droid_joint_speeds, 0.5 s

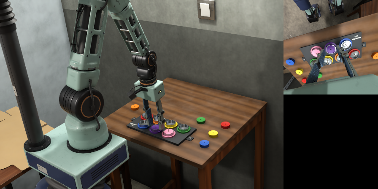R joints 9 16 8 141 -5 19 3, 354 -8 47, 8 0 -100, -1 100 0, 45. Torso joints 341. Base. Camera -661 -924 882, 64 61 -46, 65 -76 -11

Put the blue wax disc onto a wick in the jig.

[0.06, -0.11, 0.04, -0.02, 0.05, 0.13, -0.08, 0.67, 0.000, 0.000, 0.000, 0.000]
